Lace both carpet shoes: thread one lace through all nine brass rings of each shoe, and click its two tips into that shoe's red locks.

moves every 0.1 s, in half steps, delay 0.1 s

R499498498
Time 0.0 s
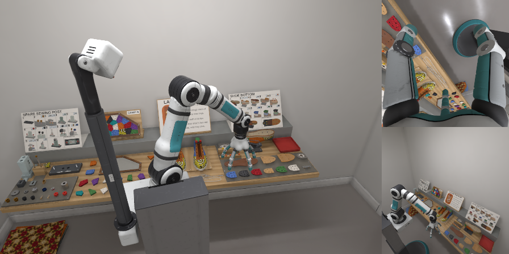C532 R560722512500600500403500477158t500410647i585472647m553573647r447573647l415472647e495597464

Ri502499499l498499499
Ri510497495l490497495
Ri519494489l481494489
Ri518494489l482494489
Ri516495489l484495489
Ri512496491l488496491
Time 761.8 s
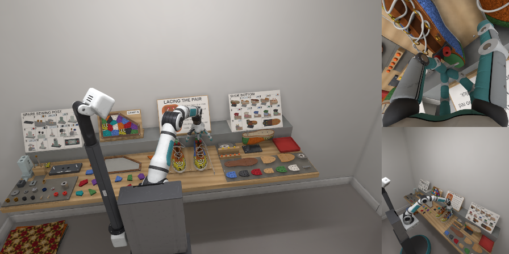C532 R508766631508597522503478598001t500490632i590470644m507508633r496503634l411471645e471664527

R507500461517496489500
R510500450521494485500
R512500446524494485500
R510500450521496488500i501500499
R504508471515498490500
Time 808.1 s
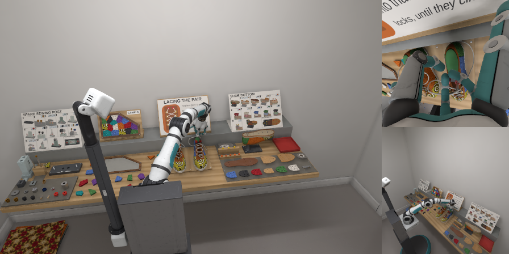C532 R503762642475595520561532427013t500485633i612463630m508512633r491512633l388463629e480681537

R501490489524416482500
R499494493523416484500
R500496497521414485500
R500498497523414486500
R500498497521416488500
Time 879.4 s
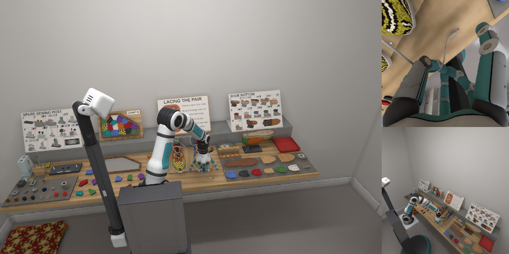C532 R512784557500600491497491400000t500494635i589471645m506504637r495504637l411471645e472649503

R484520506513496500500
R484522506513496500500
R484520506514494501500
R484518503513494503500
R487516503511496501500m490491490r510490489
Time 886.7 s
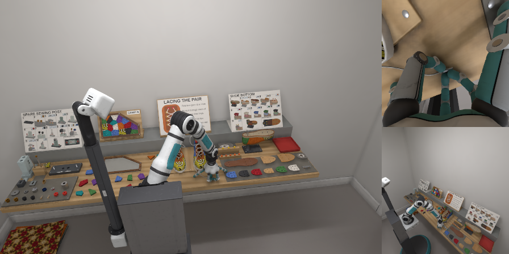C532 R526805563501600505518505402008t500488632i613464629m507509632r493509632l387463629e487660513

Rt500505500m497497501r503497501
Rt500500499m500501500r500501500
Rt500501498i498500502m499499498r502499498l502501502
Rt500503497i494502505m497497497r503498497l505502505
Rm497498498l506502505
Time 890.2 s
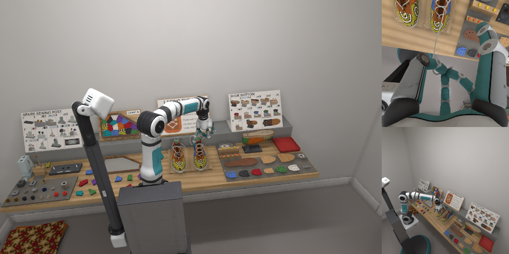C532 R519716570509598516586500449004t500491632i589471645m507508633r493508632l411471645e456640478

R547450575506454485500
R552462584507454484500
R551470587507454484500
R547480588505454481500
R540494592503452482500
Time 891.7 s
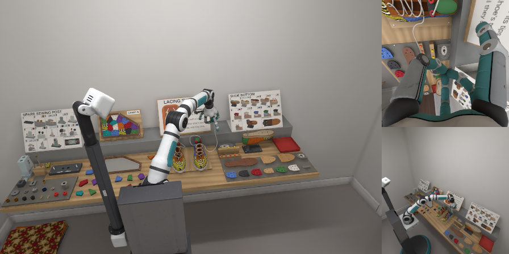C532 R529736635509597523568477569004t500491632i589471645m507508633r493508632l411471645e479669528

R456564541489462499500
R450562531488466502500
R449558524488468505500
R447556521488468505500
R447554518488470505500
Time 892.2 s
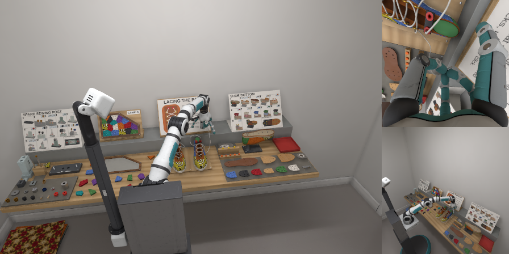C532 R517751644502599515545486588004t500491632i589471645m507508633r493508632l411471645e479681538

R452554514491474505500
R461552506494484505500
R469546500497492503500
R476536496
R485526494
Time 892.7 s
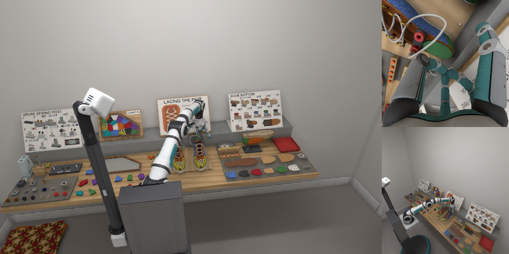C532 R506767646497600508529493595004t500491632i589471645m507508633r493508632l411471645e476691545

R492512494
hold
hold
hold
hold
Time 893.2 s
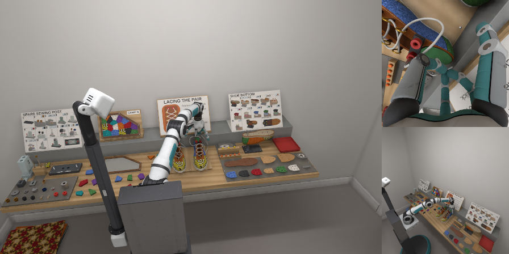C532 R505768646497600509530493595004t500491632i589471645m507508633r493508632l411471645e475690545

R496506495499500498500
R492516494497500497500
R491522492496500495500
R491522492496500495500
R491518492
R491512492
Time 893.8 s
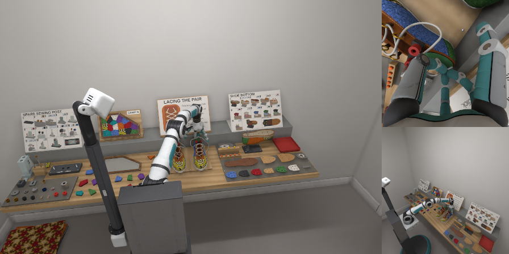C532 R503773645500600506530494595004t500491632i589471645m507508633r493508632l411471645e474690545

R495504494t500501499i506498497m499499498r502499499l494498497
Rt500497500i516495491m500501499r500501500l484495491
Rt500494501i519494489m502503500r498503500l483495489
Ri515495489l483495487
Ri509497492
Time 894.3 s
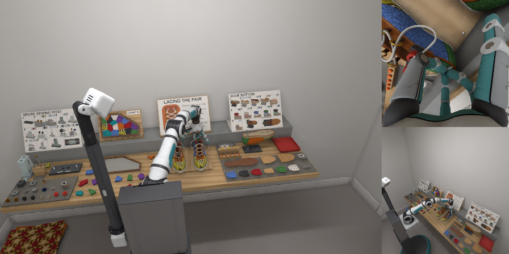C532 R502775644500600506530495595009t500487632i606466635m508510632r492510632l396466636e473690545

R500496497i504499497
R500488497
R500478497
R502474496501496507500i503499497
R506478495503490513500
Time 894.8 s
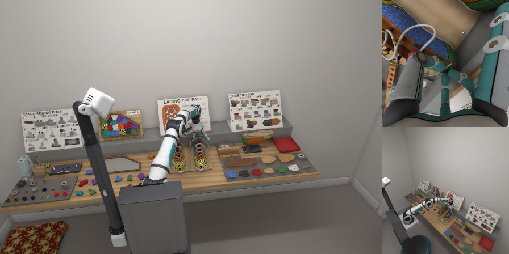C532 R502773644500600506530495595013t500485633i611464631m509511633r491511632l388464629e473689545

R512484493505484519500
R513486494509480524500
R515486493510478525500
R515486493510478525500
R512488493509482524500
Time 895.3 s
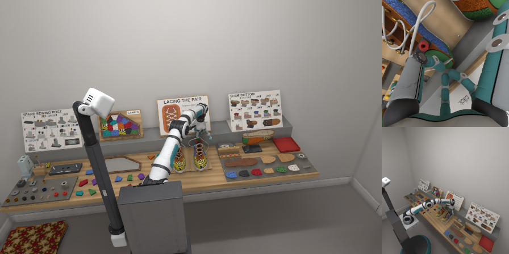C532 R505768643479597511514492599013t500485633i613463629m509511633r491511632l388464629e481691543

R509490495507486518500
R503494497505492509500
hold
hold
hold
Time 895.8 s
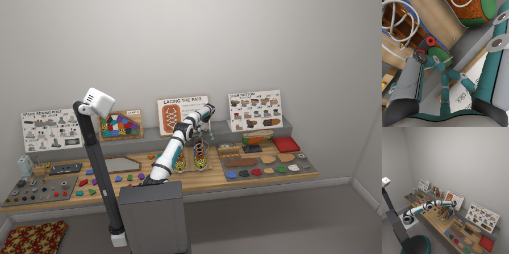C532 R506767643468594513507489599013t500485633i613463629m509511633r491511632l388464629e484693543

hold
hold
hold
hold
hold
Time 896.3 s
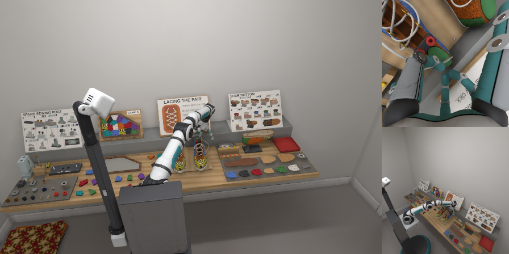C532 R506767643468594513507489599013t500485633i613463629m509511633r491511632l388464629e484693543

R492508499500498500500
R486518501500496497500
R481526503500494497500
R483526501500496497500
R490524498
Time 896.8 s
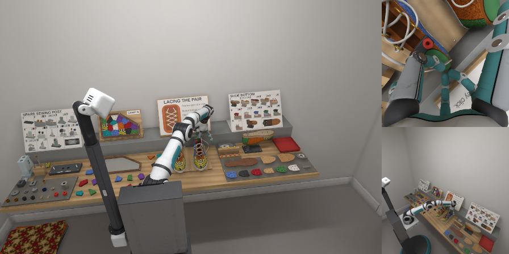C532 R504771643469594512503489599013t500485633i613463629m509511633r491511632l388464629e483695544

R496516498
R499508498
hold
Rt500501500m499499500r501499500
Rt500504500m497496500r503496500
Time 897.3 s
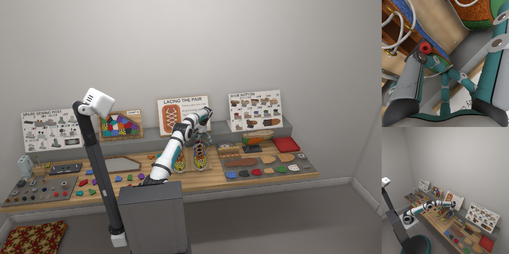C532 R503774644470595511503489599012t500486632i613463629m509511633r491511632l388464629e483695544

hold
Rt500504501m497496500r503496500
Rt500504501r504496500
Rt500499500m499500499r504496501
Rt500501499m498498498r502499498
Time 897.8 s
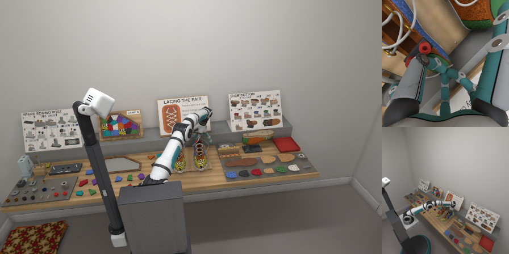C532 R503774644470595512503489599004t500491633i613463629m507508634r494507634l388464629e483695544

Rt500504497i497501502m496496496r503497496l501500501
R499498496t500506497i494502505m495495496r503497495l503501503
R499490496i494502505l506502505
R500480497t500504497i494502505m496497497l506502505
R499474498t500503497i494502505m497498498r503497497l506502505
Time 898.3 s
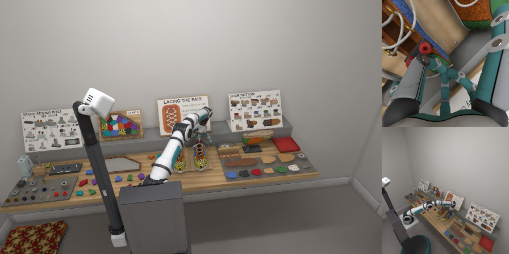C532 R503773643469595511503489599002t500491633i607465634m506506632r494507633l392465633e483694544

R499472498i494502504l506502504
R499472498i494502504l506502504
R500476497i494502504l505501504
R499484496
Rl504501503
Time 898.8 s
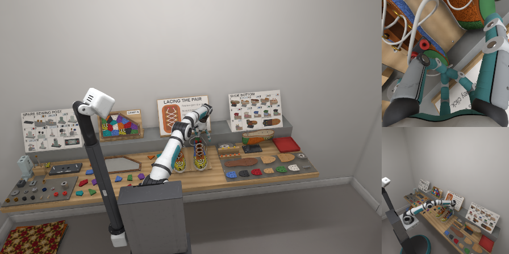C532 R503768644469595512503489599002t500491633i599468639m506506632r494507633l399467638e482693543

hold
R499500498
hold
hold
hold
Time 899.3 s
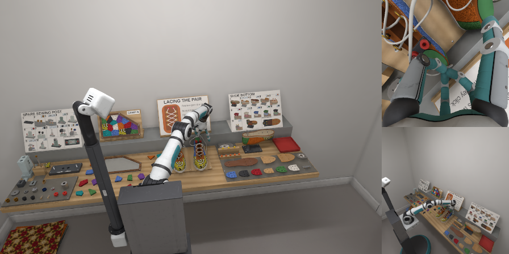C532 R503767644469595511503489599002t500491633i597469641m506506632r494507633l403468641e482693543

R499484496500500497500t500505496i501500500m496497497r504496496
R498474494499500493500t500508494m494494495r506493494l499500500
R496474493497498484500t500512489i498500501m492491491r509490490l502501501
R495482488495498475500t500513489
R493486482492500462500i497501501m492492491r509490489
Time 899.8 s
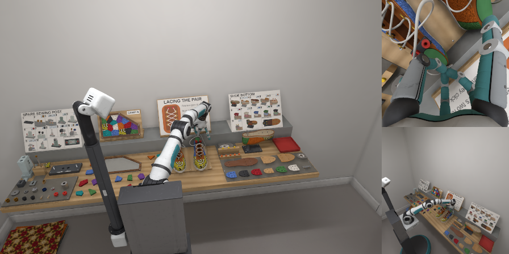C532 R503764643475596510502490599001t500491633i598469641m506505632r494507633l403468641e480689542

R491486476490498451500i496501502l504501502
R490486475491496445500t500514486i495502502m491492491r510488487l505502502
R492486478489494446500t500516485i495502502m491491491r511487486l505502502
R495488481490496456500t500517483m490490490r512486484
R496492485493496467500m490490489l501500501
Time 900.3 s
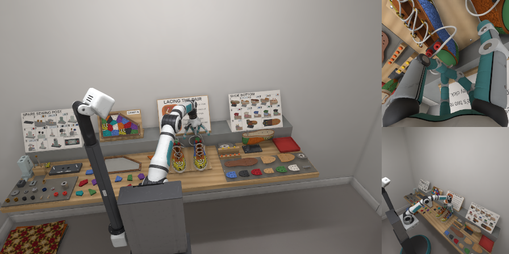C532 R502760637520598501496499600000t500491633i590471644m505503630r494507634l410471644e466676539

R498494488494496474500t500516485i499500501m491491490r511487486l501500501
R497494487494496474500t500513488i499500501m493493493r509490489l502500501
R496494483490494466500l501500501
R493492479488492458500t500514487m492493492r509489488
R492490478486488449500
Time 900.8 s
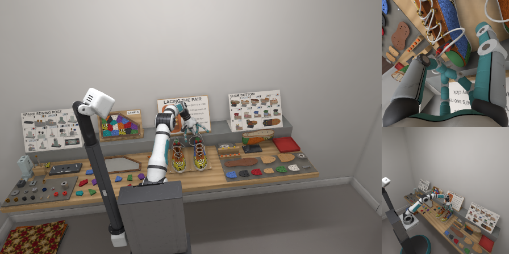C532 R502759634543590497493507600000t500491634i589471645m505503630r494507634l411471645e461674539

R494490477485486445500t500515485m491492491r510488487
R495492478486488452500t500517484i501500500m491491490r511487485l500500499
R497498481488490463500t500517483m490490489r512486484
R500508487492494475500t500516484m491491490r511487485
R498520491496496485500t500513488i499500500m493494494r509490489l501500500
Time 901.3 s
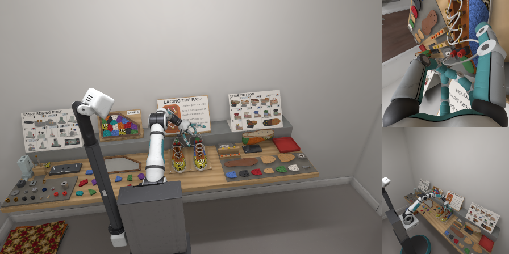C532 R501757628578562494488524596000t500491634i589471645m505503630r494507634l412471645e451675540

R499526496m493494493l500500501
R502524496
R503514497
hold
hold
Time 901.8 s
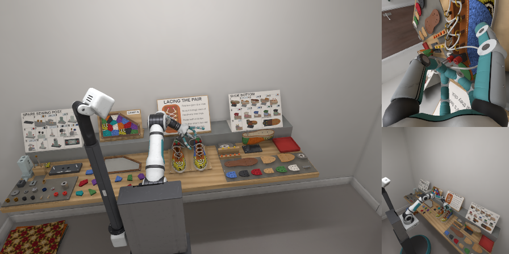C532 R501762628581558494488526596000t500491634i588471645m505503630r494507634l411471646e450677541

Ri501500500l499500499
hold
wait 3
R503500497
hold
hold
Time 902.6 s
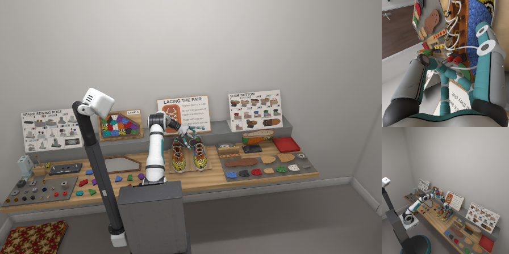C532 R502762628581558494488526596000t500491634i589471645m505503630r494507634l410471645e450677541

hold
hold
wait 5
R500502497496498495500
R500506497494496492500
R500508500492494491500
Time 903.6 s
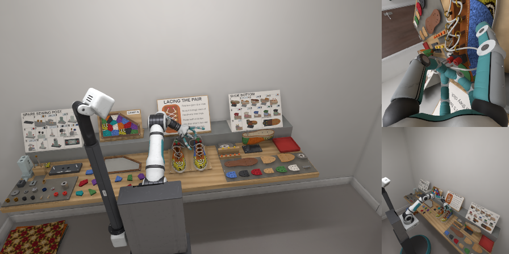C532 R502763628583556494488528595000t500491634i589471645m505503630r494507634l410471645e450679542

R500508500494494492500
R500510497
R502510496
hold
Rt500514487m492493493r510489488l501500500
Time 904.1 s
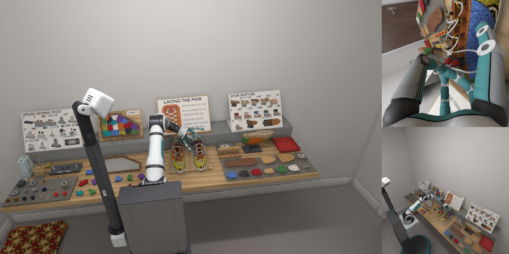C532 R502765628585553495486532594000t500491634i589471645m505503630r494507633l410471645e449680543

Rt500515486m491492492r510488487
Rt500517483m491491490r511487485
Rt500518482m490490489r512486484
R500502497
R500504497
R502508499
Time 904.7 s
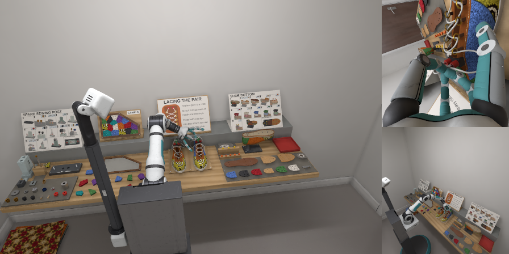C532 R502766628585553495486532594000t500491634i589471645m505503630r494506633l411471645e449680543

R502510499
R500512500
R500512500
R500514497
R500516497
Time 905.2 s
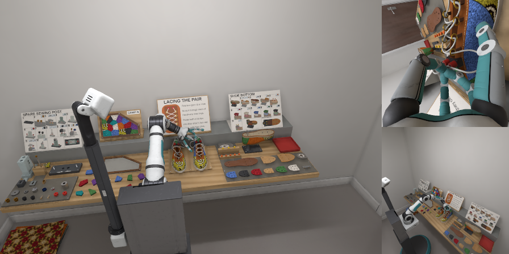C532 R501767628585553495486532594000t500491634i589471645m504502629r493506633l411471645e449681544

R502516499
R502512499
hold
hold
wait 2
R502508496
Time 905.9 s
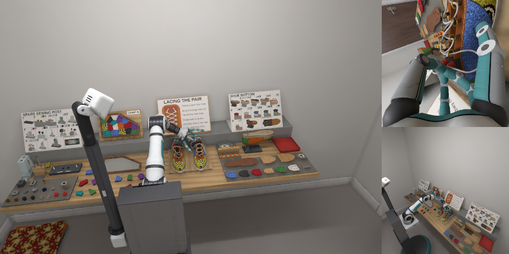C532 R501768628585552495486532594000t500491634i589471645m504502629r493506633l411471645e449682544

R502504496
R502502499
R502500499t500518483m491491490r512487485l499500500
Rt500512487i506498497m494495494r509491489l493498497
Rt500502495i516495490m500504500r503500496l487496492
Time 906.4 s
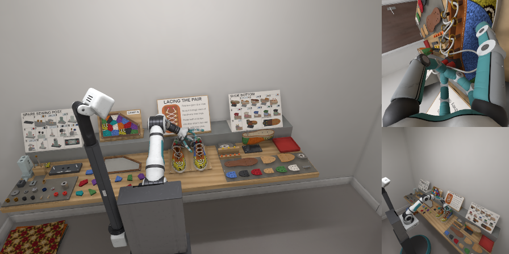C532 R501768628585553495486532594000t500491634i590471645m504502629r493506633l409470644e449682544

Rt500494498i516495490m505510503r498506499l485495491
Rt500493499i513496491m505511504r497508500l487496491
Rt500492501i511496491r498506501l490497492
R500496497t500497501l491497493
Rr500501500l494498495
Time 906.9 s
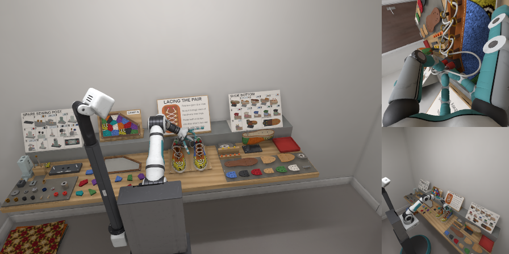C532 R501768628585553495486532594016t500483633i611464631m509513633r491513633l391464632e449681544

Rt500501500
R493492498
R486484499
R479474499
R480466498
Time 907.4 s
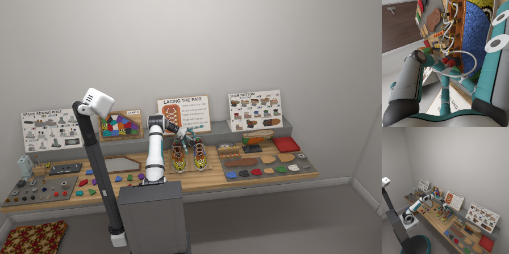C532 R498765628585553495486532594016t500484633i612463629m509513633r491513632l387463629e448680543

R484464500
R489470499
R496482498
R500494497
hold
